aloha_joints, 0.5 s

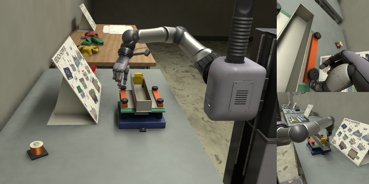R joints 144 70 46 113 -55 -59 -29, 438 -176 123, 0 -2 -100, 48 88 -2, 20, tips 13 17 104, 13 62 105, 5 36 60, -8 34 54. Torso joints 632. Base. Camera 480 878 522, -10 -92 -38, -100 9 4
[2.521, 1.223, 0.797, 1.979, -0.968, -1.025, -0.513, 0.25, 0.013, 0.017, 0.104, 0.013, 0.062, 0.105, 0.005, 0.036, 0.060, -0.008, 0.034, 0.054, 0.632, 0.000, 0.000, 0.000]

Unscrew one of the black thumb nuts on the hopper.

[2.642, 1.095, 0.767, 2.289, -1.732, -1.214, 1.265, 0.24, 0.013, 0.016, 0.105, 0.013, 0.062, 0.105, 0.005, 0.036, 0.062, -0.008, 0.034, 0.055, 0.632, 0.000, 0.000, 0.000]
